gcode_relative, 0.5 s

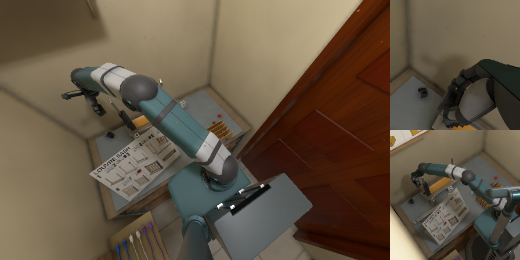R 663 383 1142, -21 21 -96, 97 13 -18, 28, tips 15 25 124, 24 68 125, 7 69 125. Base. Camera -1 140 1695, 45 -25 -86, -49 -87 0

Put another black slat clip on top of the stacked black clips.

G91 G1 X38.0 Y-61.2 Z55.9 A-0.5 B-1.0 C-3.7 S13.6
